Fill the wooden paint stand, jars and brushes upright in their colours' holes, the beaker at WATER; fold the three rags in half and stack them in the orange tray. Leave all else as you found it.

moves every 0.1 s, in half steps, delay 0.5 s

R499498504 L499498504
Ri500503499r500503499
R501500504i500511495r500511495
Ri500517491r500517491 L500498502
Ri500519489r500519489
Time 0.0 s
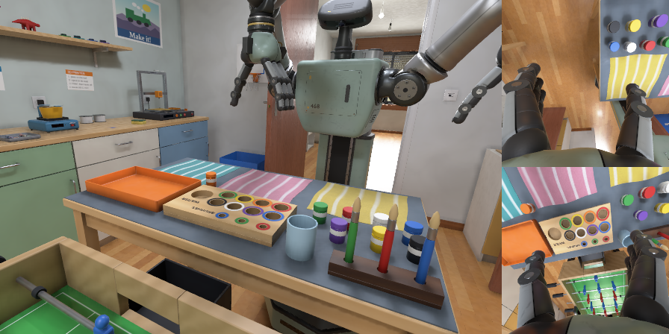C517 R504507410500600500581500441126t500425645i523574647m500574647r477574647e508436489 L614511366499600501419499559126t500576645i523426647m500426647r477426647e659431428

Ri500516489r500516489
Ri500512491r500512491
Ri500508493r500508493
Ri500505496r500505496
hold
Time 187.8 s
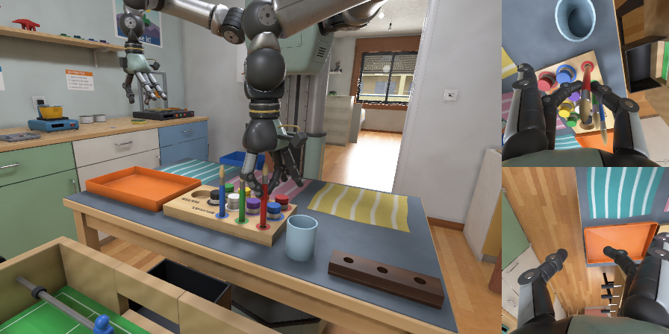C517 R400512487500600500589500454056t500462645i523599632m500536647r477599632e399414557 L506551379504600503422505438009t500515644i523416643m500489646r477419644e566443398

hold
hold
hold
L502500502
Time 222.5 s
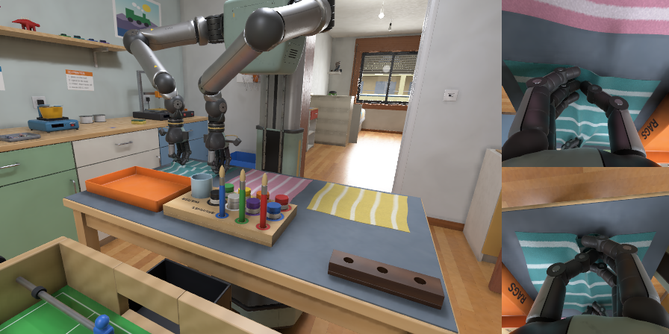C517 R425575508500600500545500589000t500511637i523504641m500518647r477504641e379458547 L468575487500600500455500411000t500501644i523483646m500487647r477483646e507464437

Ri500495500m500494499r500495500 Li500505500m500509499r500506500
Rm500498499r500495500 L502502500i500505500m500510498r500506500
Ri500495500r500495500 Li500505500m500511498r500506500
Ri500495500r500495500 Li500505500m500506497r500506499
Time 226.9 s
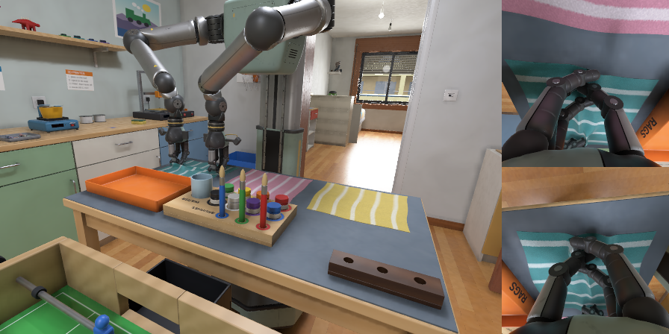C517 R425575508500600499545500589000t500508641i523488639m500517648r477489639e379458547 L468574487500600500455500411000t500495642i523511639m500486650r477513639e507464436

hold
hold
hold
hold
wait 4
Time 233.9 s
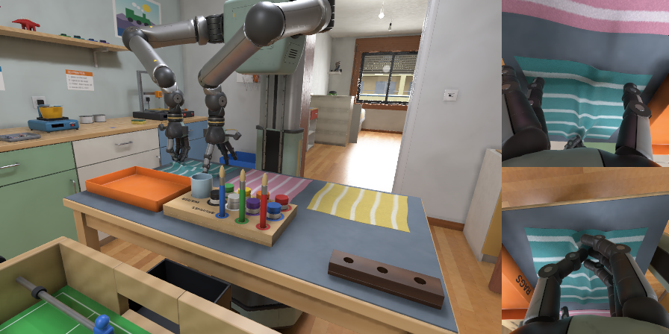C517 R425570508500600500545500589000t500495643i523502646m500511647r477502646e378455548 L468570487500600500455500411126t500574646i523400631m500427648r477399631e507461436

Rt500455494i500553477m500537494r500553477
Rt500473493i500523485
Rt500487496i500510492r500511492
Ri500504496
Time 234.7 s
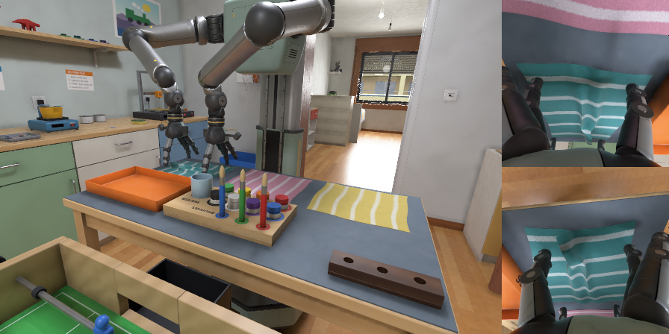C517 R425570508500600500545500589122t500431647i523598633m500571648r477598633e378455548 L468570487500600500455500411126t500576645i523397629m500426647r477398629e507461436

R500496498t500509500m500491500 Lt500490500m500510500
R499496496t500510500m500490500 Lt500489500m500510500
R499496496t500509499m500490499 Lt500491499m500510499
R499494496t500508499m500490499 L500498500t500493499m500510499
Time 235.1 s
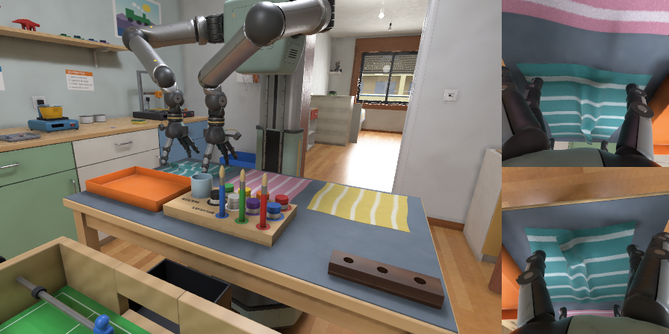C517 R425570508500600500545500589126t500426645i523599633m500573647r477601631e378455548 L468570487500600500455500411126t500575645i523397629m500426647r477398629e507461436

R499494496t500506500m500490500 Lt500494500m500510500
R499496496t500506500m500490500 L500498500t500494500m500510500
R499496494t500507500m500489500 L500500500t500493500m500511500
R499494494t500508500m500489500 Lt500492500m500511500
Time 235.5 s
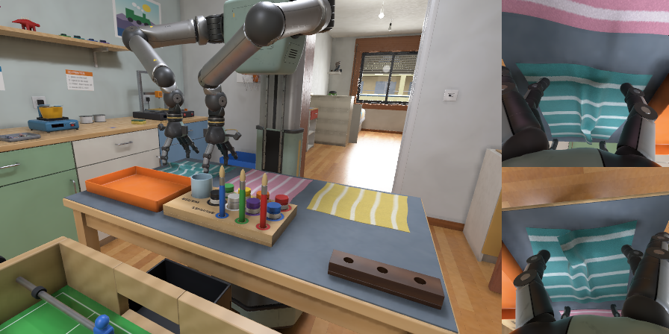C517 R425570507500600500545500589111t500435645i523598633m500563647r477601631e378455548 L468570487500600500455500411110t500565645i523397629m500438647r477398629e507461436

R499496496t500509500m500495500 L500498500t500491500m500505500
R499496496t500509500m500495500 Lt500491500m500504500
R499496496t500509500 L500498500t500491500
R499494496t500501500m500499500 L500498502t500503500
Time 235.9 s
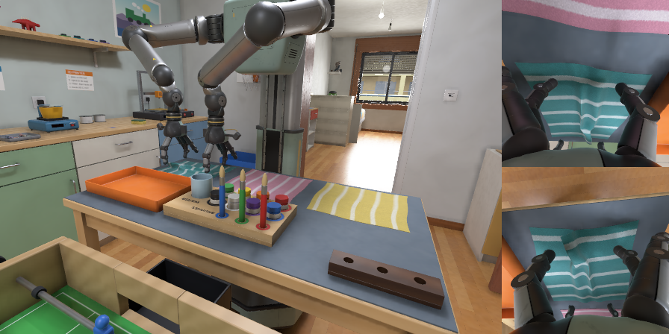C517 R424569506500600500545500589090t500442645i523598633m500550647r477601631e378454548 L467570487500600500455500411090t500557645i523397629m500450647r477398629e507461436

R499496496t500501500i500504497m500493500r500501499 L500498502t500499500i500502502m500508499r500502501
R499496496t500498500i500505496m500499500r500502498 Lt500501500i500501500m500501500r500500499
R499496496t500503500 L500500500t500496500r500499499
Rt500504500i500502498r500502498 Lt500496500i500499499
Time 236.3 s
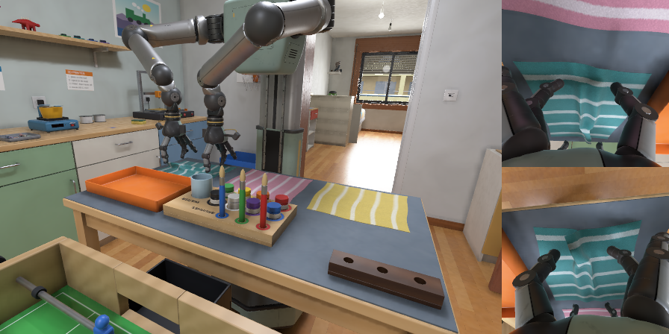C517 R423568505500600500545500589072t500451645i523598633m500541647r477601631e378454547 L467570486500600500455500411072t500548645i523397629m500459647r477398629e506461436

Lt500496500
R502498500t500501500m500499500 Lt500500499
Rt500504499i500500499m500492499r500501499 Lt500496499i500502502m500507499r500502502
Rt500502500i500503497m500501500r500504497 Lt500498500i500501501m500499500r500500501
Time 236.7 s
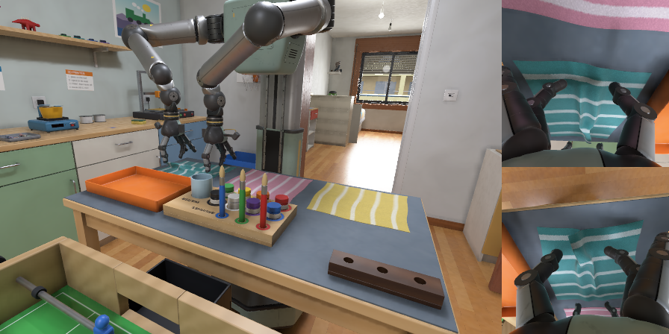C517 R423568504500600500545500589065t500454645i523601631m500537647r477601631e378453547 L467570487500600500455500411065t500547645i523398630m500464646r477399630e506461436

Lt500498500m500498500
Ri500503498r500502498
Ri500503498r500501499 Lt500499500
Lr500499499
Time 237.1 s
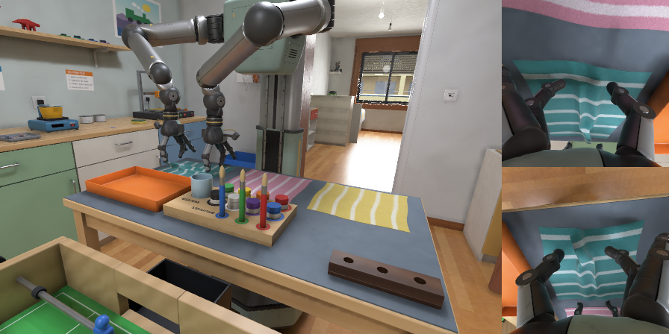C517 R422567504500600500545500589063t500457645i523600631m500538647r477600632e378453547 L466570487500600500455500411064t500544645i523397629m500462647r477397629e506461436

hold
Ri500501499
Ri500502498 Lr500498498
R502500502
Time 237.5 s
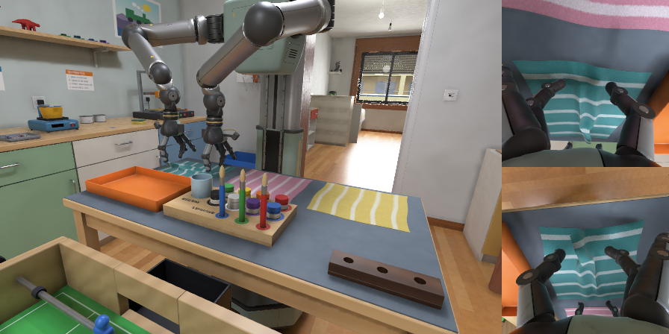C517 R422567504500600500545500589062t500459645i523601631m500538647r477602629e378453547 L466570487500600500455500411063t500541645i523398629m500461646r477399630e506461436

R502502502 L502502502
R502508502 L502506502
R502514500 L504510499
R502516500 L504510499
R502516502 L502512500
R502516502 L502512500
R502514502 L502510502
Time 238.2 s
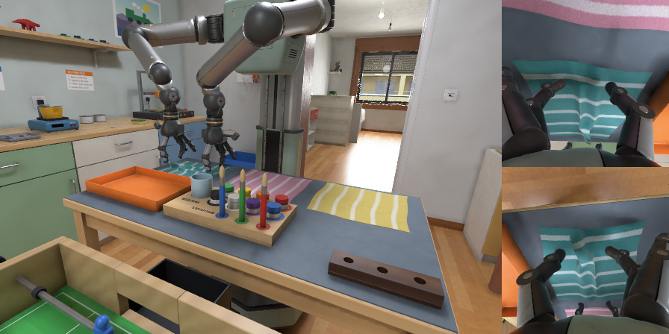C517 R422568504500600500545500589062t500459645i523601631m500539647r477603629e378453547 L466570487500600500455500411062t500541645i523398629m500461646r477399631e506461436

R504510501 L502506502
R502510500 L502506502
R502508500 L502506500
R502506502 L502504500
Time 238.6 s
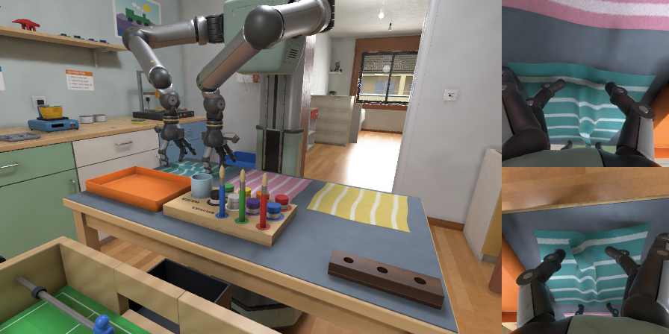C517 R422572504500600500545500589062t500459645i523601631m500539647r477603629e379456547 L466573486500600500455500411062t500541645i523398629m500461646r477399631e506463437

L502502500
R502504500 L502502500500500500500
L502502500
hold
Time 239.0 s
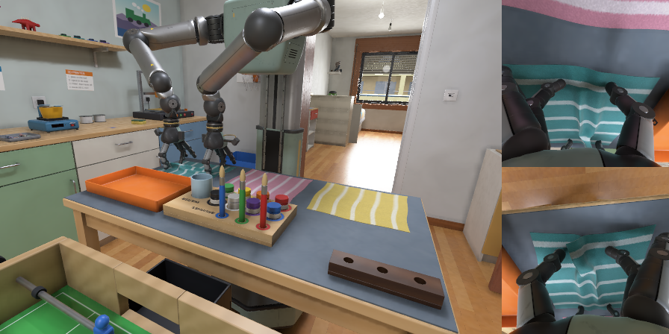C517 R422575504500600500545500589062t500459645i523601631m500539647r477603629e379458546 L466575487500600500455500411062t500541645i523398629m500461646r477399631e506464437

Lm500500501
hold
Rm500502501 Lt500501500m500499501
Rt500495499m500506501 Lt500504500m500495501
Rt500491499m500510501 Lt500506500m500491501
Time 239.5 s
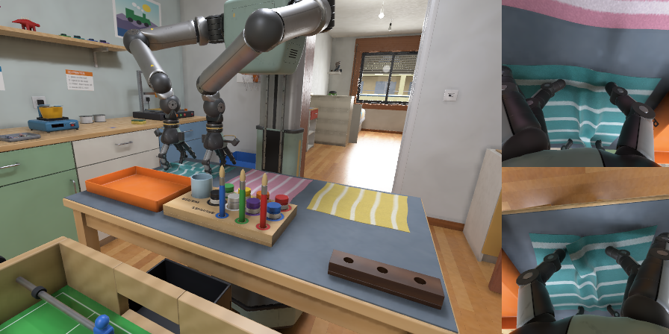C517 R422575504500600500545500589062t500459645i523601631m500539646r477603629e380458546 L466575487500600500455501411063t500541645i523398629m500461646r477399631e506465437

Rt500488500m500516501 Lm500490501
R505502503t500488500m500521500 Lm500490501
Rt500489500m500526499 Lm500489500
R506504507t500489500m500531497 Lm500489500
Rt500487500m500533495 Lm500489500
Rt500488500m500529492 Lm500488500
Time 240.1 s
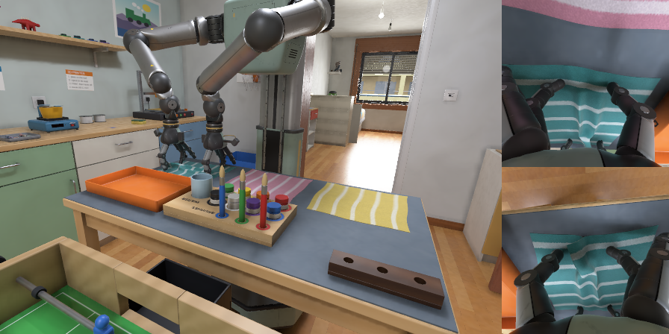C517 R422575503500600500545500589069t500454645i523601631m500541646r477603629e380458546 L466575486500600501455501411067t500545645i523398629m500460646r477399631e506465437

Rt500486500m500519494
Rt500489499m500498502 Lm500489500
Rt500490498m500488506
Rt500493497m500486506
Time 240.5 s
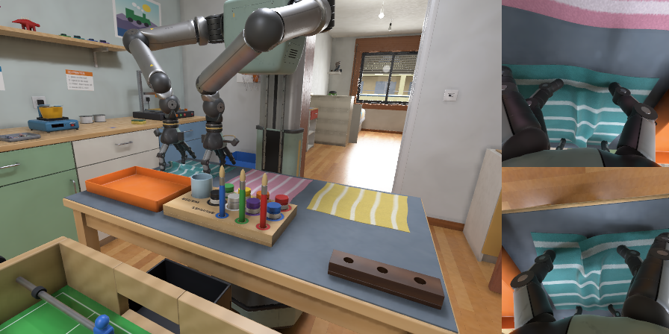C517 R422575503500600500545500589105t500441645i523601631m500564647r477603629e380458546 L466575486500600501455501411071t500547645i523398629m500458647r477399631e507464437

Rm500492503
Rt500501500i500502498m500493503
Rt500509503i500500499m500486505r500497503
Rt500514504i500496503m500480506r500494505 Lm500492500
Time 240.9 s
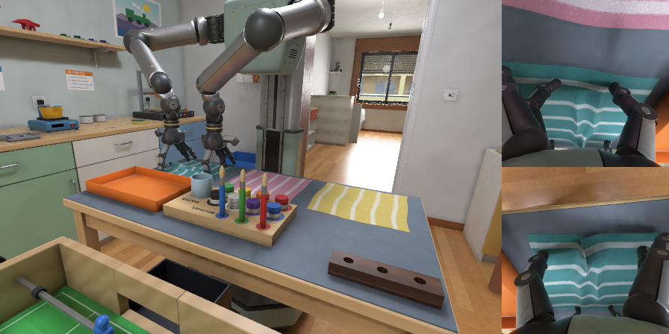C517 R423575504500600499545501589126t500429646i523601631m500583642r477603629e380458546 L466575486500600500455500411075t500547645i523398629m500454647r477399631e506464437

Ri500494505m500481506r500494505
Ri500494504m500485504r500494505
Rt500504501i500496503m500489503r500494505
Rt500501501i500497502m500493502r500494505
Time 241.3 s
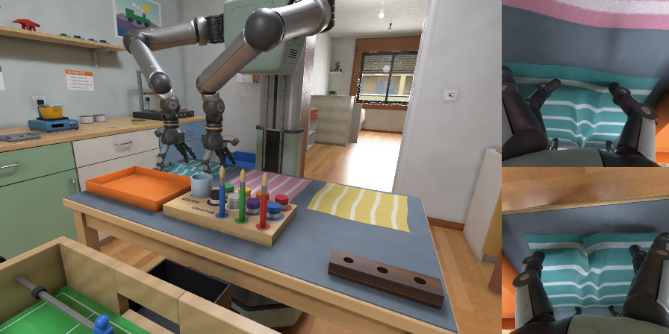C517 R422576504500600500545500589126t500425644i523601631m500576646r477603629e380458546 L466575486500600500455501411076t500547645i523398629m500454647r477399631e507464437

Rt500499500i500496502m500496501 Lm500493500
Rt500499499i500500499m500497500r500499501
Rt500497499i500501499m500499500r500502498
R500502500502500500500m500499500r500504497
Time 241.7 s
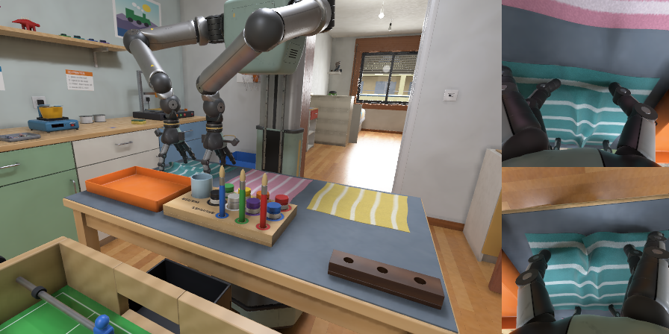C517 R423575504500600500545500589116t500434647i523592638m500568648r477596635e380458546 L466575486500600500455500411076t500547645i523398629m500454647r477399631e507464437

R502502500504500499500t500498499i500503498r500505496
R502500500504500499500t500498499i500504497m500499500r500507495
R500500500504500499500i500505496r500506495 Lm500494500
R500500500504500499500t500496499i500511492m500501499r500509492
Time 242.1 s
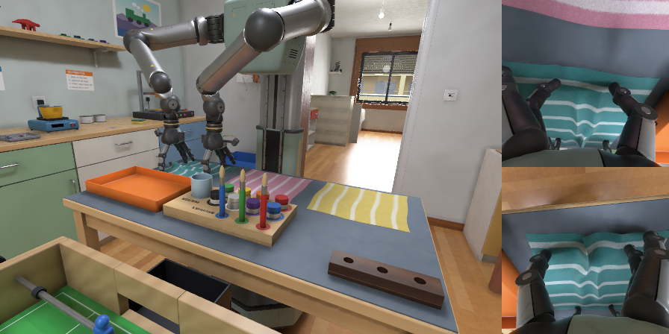C517 R423575504500600500545500589117t500435647i523589639m500569648r477592638e380458546 L466575486500600500455500411076t500547645i523398629m500454647r477399631e507464437

Rt500492499i500509493m500503499r500506495
Rt500491498r500504496
Rt500492498
Rt500494498
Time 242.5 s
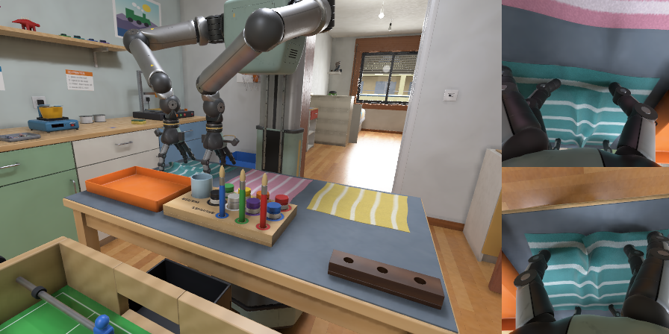C517 R423575504501600502545498589117t500434646i523593637m500568648r477595635e380458545 L466575486500600500455501411076t500547645i523398629m500454647r477399631e507464437

Rt500495498
R502500498r500502498 Lm500495500
R500500498
R499500496r500502498
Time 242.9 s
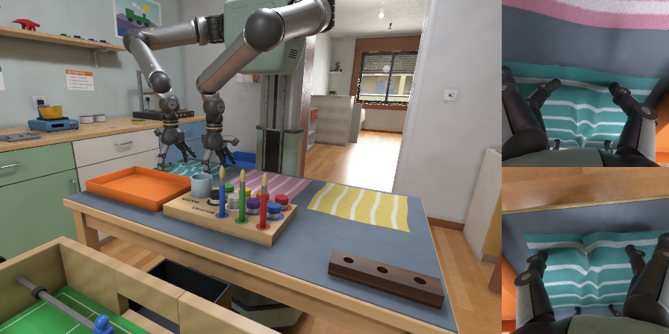C517 R423575504501600502545497589124t500429645i523602630m500571647r477602630e380458545 L466575486500600500455501411075t500547645i523398629m500454647r477399631e507464437

R498500492t500499500r500505495 Lm500495501
R498500490
R496500489t500500501
R496500489t500501500
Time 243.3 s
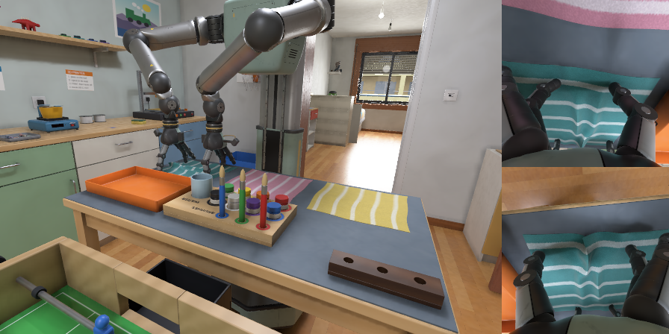C517 R422575504501600503545497589126t500425644i523602629m500571647r477598633e380458545 L466575486500600501455501411075t500547645i523398629m500454646r477399631e507464437

R496502489
R496502489e503494487
R496502491 Lm500495500
R496502489
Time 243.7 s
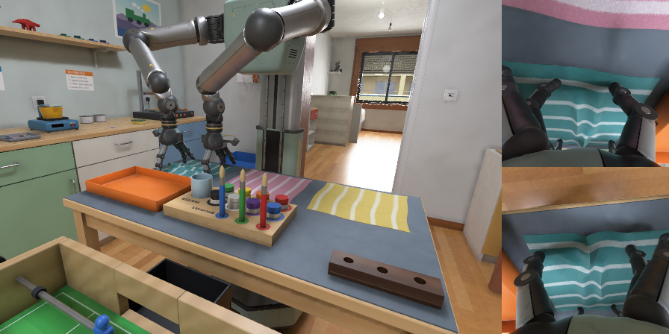C517 R422575502501600503545497589126t500426645i523602629m500571647r477598633e380458544 L466575486500600501455501411075t500547645i523398629m500454647r477399631e507464437

R496502491t500497499
R497500495
R499500496
Rt500497499
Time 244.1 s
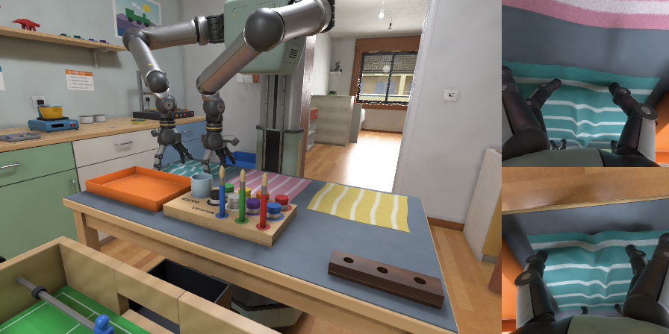C517 R420575500501600502545498589124t500429645i523602629m500571647r477598633e381457543 L466575486500600501455501411075t500547645i523398629m500454647r477399631e507464437

Lm500495500
hold
hold
hold
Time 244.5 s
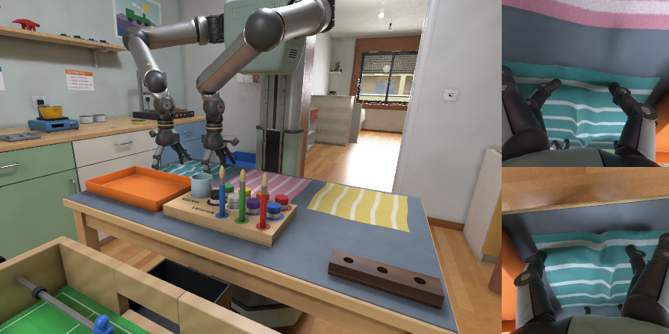C517 R420575498501600502545498589125t500428645i523602629m500571647r477598633e381457542 L466575486500600501455501411075t500547645i523398629m500454647r477399631e507464437

R502500502500500500500
R502500502498500500500
R502498502496500501500
R503498504496500503500t500498500 Lm500496500
R504498507496500503500t500500501
R506498509t500502501
R508498511
R509498512
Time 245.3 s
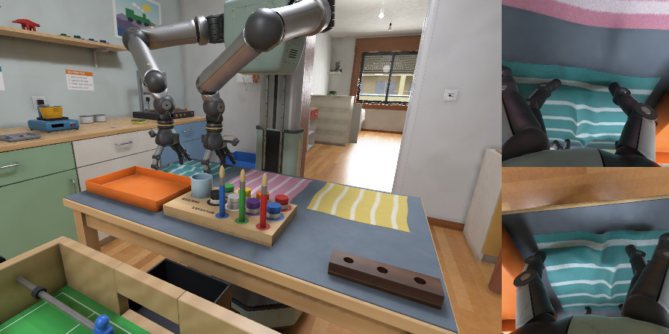C517 R419575498501600501545498589126t500426644i523602629m500571647r477598633e381457542 L466575486500600501455501411075t500547645i523398629m500454647r477399631e507464437

R506498511
R506498511
R508498511
R508500511
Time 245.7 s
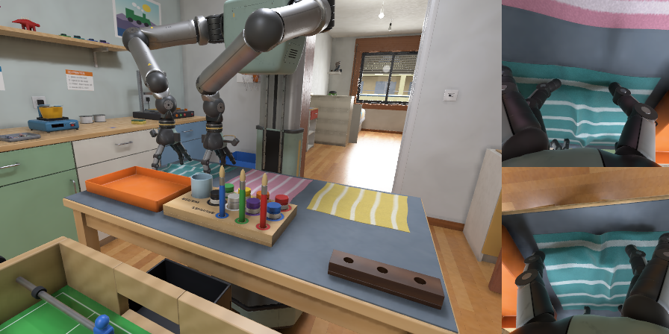C517 R420575499499600499545501589126t500425645i523602629m500571647r477598633e380457543 L466575486500600501455501411075t500547645i523398629m500454646r477399631e507465437

R506500509
R506498507
R503498505
hold
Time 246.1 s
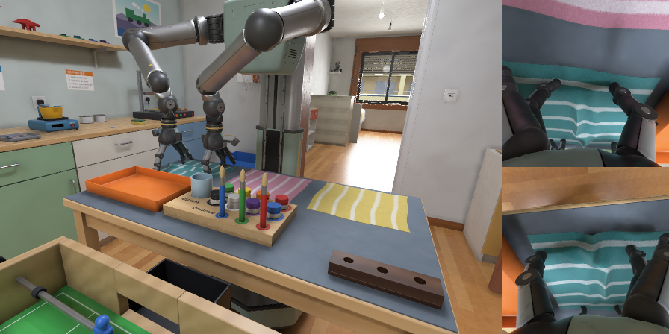C517 R421575501499600499545501589126t500427645i523602629m500571647r477598633e380457544 L466575486500600501455501411075t500547645i523398629m500454646r477399631e506465437

hold
Lm500496501
hold
hold
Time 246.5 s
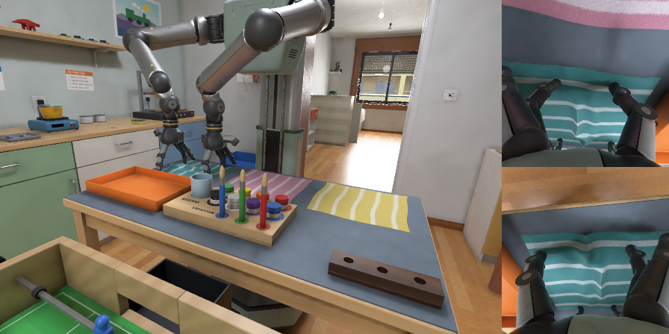C517 R422575503499600499545501589126t500427645i523602629m500571647r477598633e380457545 L466575486500600501455501411075t500547645i523398629m500454646r477399631e506465437

hold
hold
R504500499 Lm500496500
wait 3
R502496502
R502494502 L503500504
R502492500500500500500 L503494504500500500500
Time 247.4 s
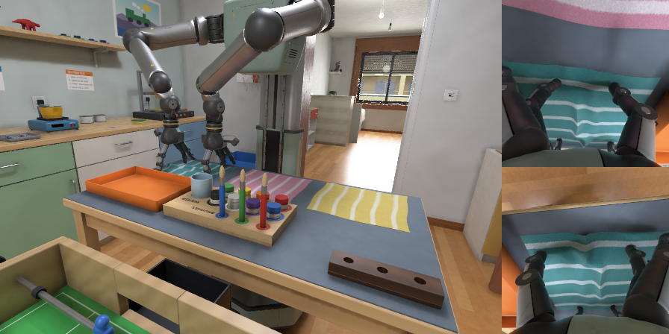C517 R422575503499600499545501589126t500427645i523602629m500571647r477598633e380458545 L466575486500600501455501411075t500547645i523398629m500454647r477399631e507464437

R502488500502500500500 L502490502
R502486500504500499500 L502486500502500500500m500499500
R502486500 L504486501m500503500
R502490500502500498500 L504490499
R502494502 L502494500
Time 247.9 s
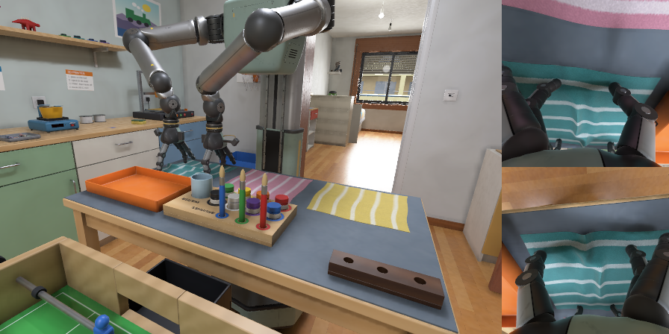C517 R422574503499600499545501589126t500427645i523602629m500571647r477598633e380457545 L466575486500600501455501411075t500547645i523398629m500454647r477399631e506465437

hold
hold
hold
R502498502t500503500m500497500 Lt500498500m500503500
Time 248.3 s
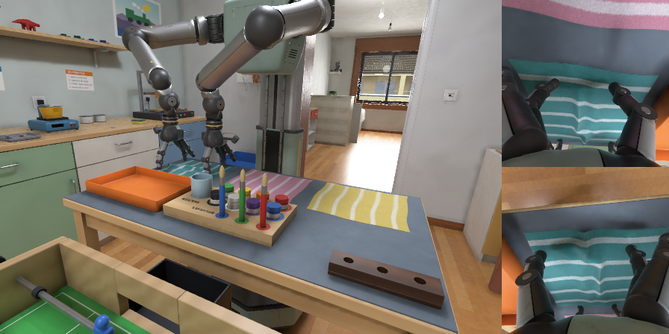C517 R422572503500600501545499589126t500427645i523602629m500571647r477598633e380456545 L467572487501600502455502411077t500547645i523398629m500453647r477399631e507463436

Rt500506500m500493500 Lt500495500m500507500
R503498504t500509500m500490500 Lt500491500m500510500
R503498505t500510500m500490500 Lt500489500m500511500
R503498505t500509500m500490500 Lt500488500m500511500
R503498505t500507500m500489500 Lt500488500m500511500
Rt500506499m500489500 Lt500498500m500505499r500499499
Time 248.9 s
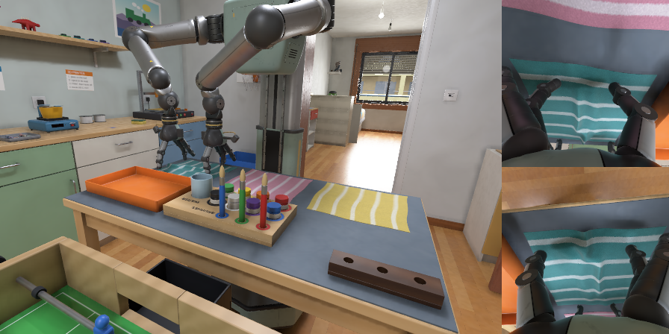C517 R422572503501600501545498589125t500428645i523602629m500570647r477598633e379455545 L466572486501600502455502411075t500547645i523398629m500455647r477399631e507463436

R503496504t500506499m500489500 Lt500494499i500504503m500510498r500501501
R503496505t500507499m500489500 Lt500498500i500499500m500502500r500498498
R503498505t500508500m500488500 Lm500501500r500498498
R505498505t500509500m500488500 Lt500494499i500500501m500506499r500499499
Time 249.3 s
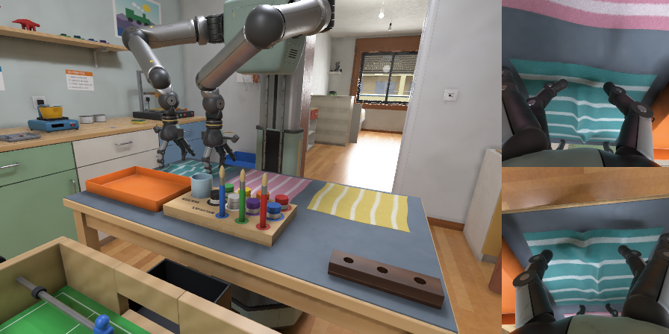C517 R422571504501600501545498589101t500439646i523602629m500558647r477598633e379455546 L466572486501600502455502411053t500536645i523398629m500466647r477399631e507463436

Rt500509500m500488500 Lt500498500i500499499m500499500r500498498
R503498504t500509500m500489500 Lm500498501r500497497
R501498506t500509500m500489500
R503498505t500509500m500494500
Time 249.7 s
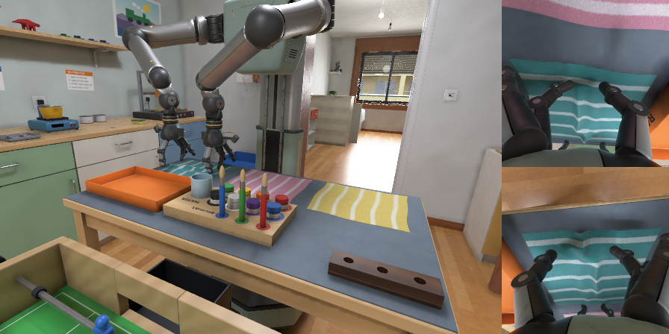C517 R422571505501600501545498589081t500446645i523602629m500544647r477598633e379455547 L466572486501600502455502411037t500530645i523400631m500476646r477400631e507463436

R503498504t500510500m500496500 Lr500496497
R503498504t500511500
R503498505t500512500 Lr500498498
R503496505t500502499m500496499
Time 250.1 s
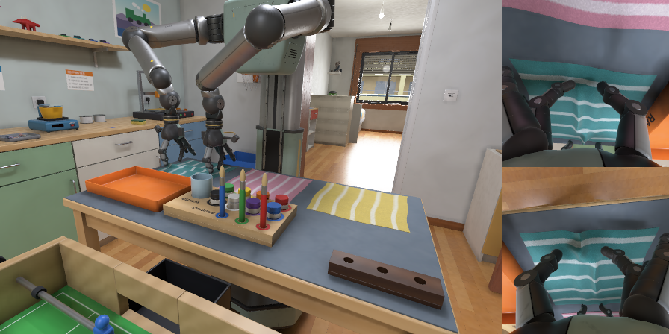C517 R423571505501600501545498589058t500455645i523602629m500530647r477598633e379455547 L466572486501600502455502411034t500527644i523398630m500476646r477400632e507463436

R503496505t500504499i500497502m500491498r500503497
Rt500503500i500501500m500501500r500505496
R503498504t500502500i500501499m500501500
Rt500506499i500499501m500496499r500503497
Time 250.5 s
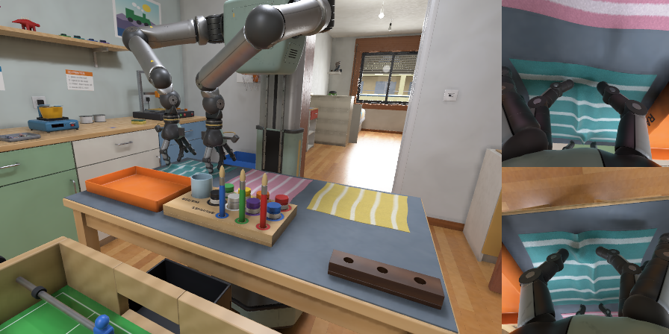C517 R423571506501600501545498589040t500466645i523602629m500524647r477598633e379455548 L466572486501600502455502411036t500527645i523398629m500474647r477398630e507463436

Rt500503500i500501499m500502500r500503497
Rr500503497
hold
hold
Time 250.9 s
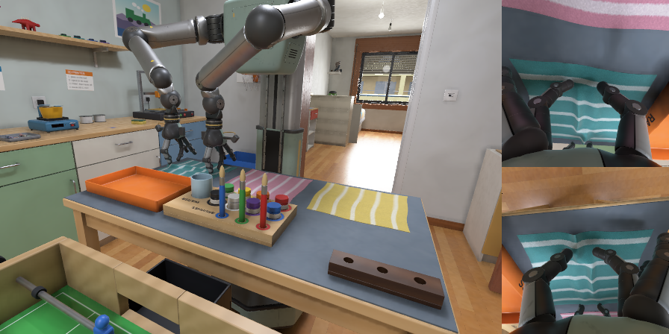C517 R423571507501600501545498589029t500472645i523601630m500519646r477598633e378455548 L466572487501600502455502411036t500528645i523398629m500474647r477397629e507463436

hold
Rr500504496
hold
hold
